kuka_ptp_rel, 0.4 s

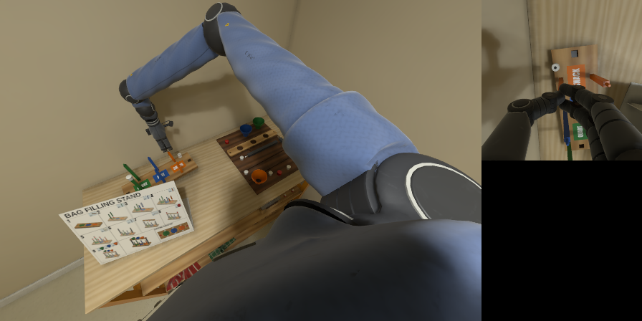R joints 98 10 -124 77 -60 15 -18, 872 -2 169, -1 0 -100, -100 6 1, 0, tips 0 -5 174, 15 4 177, -15 5 176. Torso joints 920. Base. Head -31 53. Camera 123 -42 867, 51 -31 -80, -52 -85 0

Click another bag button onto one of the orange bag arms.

PTP_REL {A1 -0.67, A2 -0.23, A3 -0.12, A4 -0.49, A5 0.29, A6 -0.34, A7 -0.12}
SET_thumb({thumb_x 0.0, thumb_y -9.2, thumb_z 4.6})
SET_index({index_x 0.0, index_y 7.5, index_z 3.6})
SET_middle({middle_x 0.0, middle_y 7.5, middle_z 3.3})
